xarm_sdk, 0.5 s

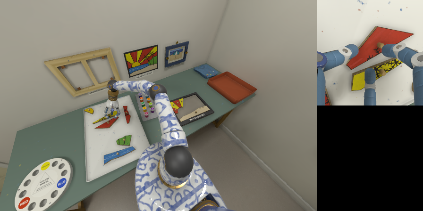R 594 199 96, -18 39 -91, 69 70 16, 39, tips 0 -28 147, 24 14 147, -24 14 147. Base. Head -29 51. Camera 7 114 801, 55 -31 -78, -48 -87 0
arm.set_servo_cartesian([593.9, 198.6, 95.6, 169.7, -23.1, 139.5])
arm.set_gripper_position(236)
arm.move_thumb(0.0, -27.9, 146.7)
arm.move_index(24.0, 14.0, 146.6)
arm.move_middle(-23.9, 13.7, 146.5)
base.move(0.0, 0.0, 0.0)
head.move(-29.0, 50.9)

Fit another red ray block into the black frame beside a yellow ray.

arm.set_servo_cartesian([602.7, 248.5, 63.3, 165.9, -24.7, 136.0])
arm.move_thumb(0.0, -28.0, 146.7)
arm.move_index(24.6, 13.3, 146.5)
arm.move_middle(-23.6, 13.7, 146.5)
base.move(0.1, -0.1, 0.0)
